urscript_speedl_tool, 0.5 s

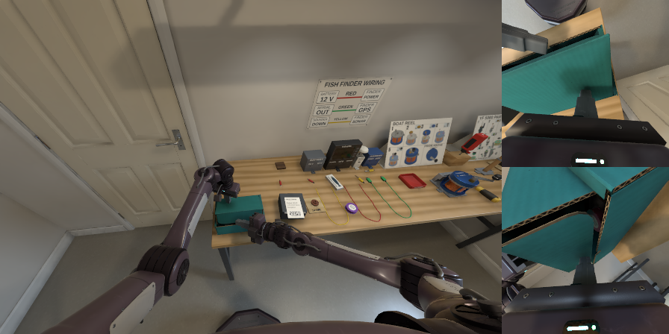R -52 678 348, -83 34 44, 7 85 -52, 0. L -106 660 449, 0 100 2, -96 -1 29, 0. Base. Camera 784, 0 70 71, 100 0 0

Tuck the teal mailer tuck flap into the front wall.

speedl(in_tool([-0.013, 0.016, -0.023, 0.00, 0.00, 0.00]), a=5) # right
rq_move(255) # right
speedl(in_tool([0.006, -0.002, 0.023, 0.00, 0.00, 0.00]), a=5) # left
rq_move(255) # left
set_base([0.000, 0.000, 0.000])
